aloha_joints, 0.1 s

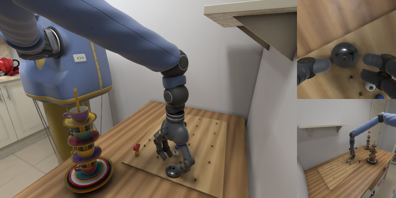R joints 109 30 -127 102 -60 10 4, 777 -177 51, 0 0 -100, -91 41 0, 49, tips 0 -37 163, 15 34 160, -15 35 161. Torso joints 662. Base. Camera 954 -623 475, -50 79 -35, 85 53 -1
[1.904, 0.518, -2.215, 1.775, -1.051, 0.182, 0.069, 0.32, 0.000, -0.037, 0.163, 0.015, 0.034, 0.160, -0.015, 0.035, 0.161, 0.662, 0.000, 0.000, 0.000]

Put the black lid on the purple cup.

[1.898, 0.517, -2.215, 1.772, -1.048, 0.177, 0.069, 0.32, 0.000, -0.036, 0.160, 0.015, 0.035, 0.161, -0.015, 0.036, 0.161, 0.662, 0.000, 0.000, 0.000]
